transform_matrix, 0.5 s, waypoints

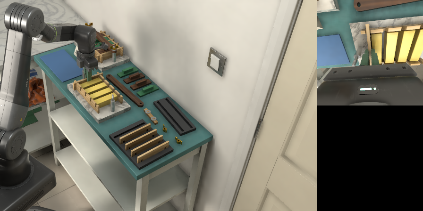R 578 85 66, 0 0 -100, -29 -96 0, 7. Base. Camera -471 -981 1234, 63 40 -66, 59 -80 7
matrix: 0.958 -0.286 -0.001 0.578 -0.286 -0.958 -0.003 0.085 0.000 0.003 -1.000 0.066; gripper: 0.007
base: 0.000 0.000 0.000

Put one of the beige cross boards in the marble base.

matrix: 0.958 -0.286 -0.001 0.578 -0.286 -0.958 -0.002 0.085 0.000 0.003 -1.000 0.064; gripper: 0.018
